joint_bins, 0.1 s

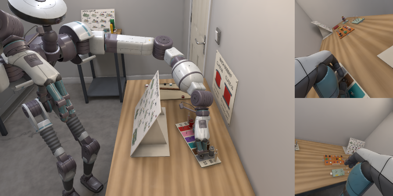R joints 113 60 -44 119 -104 105 -131, 637 -292 1269, 0 0 -100, 100 0 0, 119, tips 21 -14 152, 30 130 154, 6 130 155. L joints 110 46 -98 77 107 -37 -32, 872 224 817, 4 -4 -100, -62 78 -6, 8, tips 24 -38 133, 26 -78 136, 9 -54 91. Torso joints 417. Base. Camera 1231 -547 1643, -56 64 -53, 77 64 -4

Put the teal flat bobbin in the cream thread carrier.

128 128 128 128 128 128 128 255 128 128 128 128 128 128 128 128 128 131 131 128 132 128 126 129 18 128 128 128 128 128 128 128 128 129 129 128 128 128
